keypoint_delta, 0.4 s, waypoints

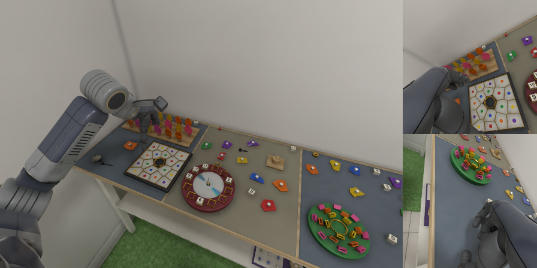R 652 619 78, -4 100 0, -59 -3 81, 26, tips 16 19 107, 16 75 107, 6 44 74, -10 40 66, -21 39 60. L -163 391 452, 0 100 0, -14 0 -99, 96, tips 15 12 123, 21 -106 124, 4 -106 125, -13 -107 122, -28 -104 102. Base. Camera 1442, -1 66 75, 100 1 0

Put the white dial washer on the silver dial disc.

R547510468496499503519501505t500500500i500500500m500500501r500500501l501500500 L500500500500500500500501500 B500500500
